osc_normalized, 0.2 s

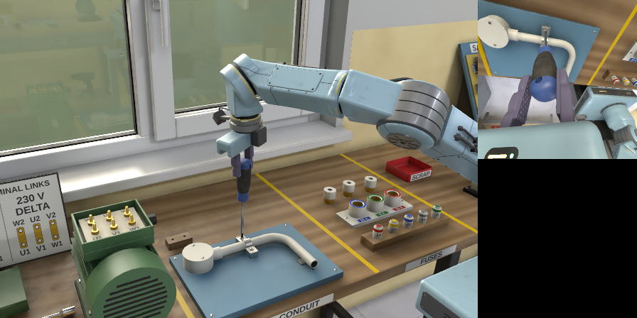R 472 476 220, 3 -7 -100, 41 -91 8, 32. Base. Camera -308 925 651, 79 -44 -42, -48 -88 1

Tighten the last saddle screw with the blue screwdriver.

[-0.010, -0.001, 0.000, -0.002, 0.001, -0.195, 1.00, 0.000, 0.000, 0.000]
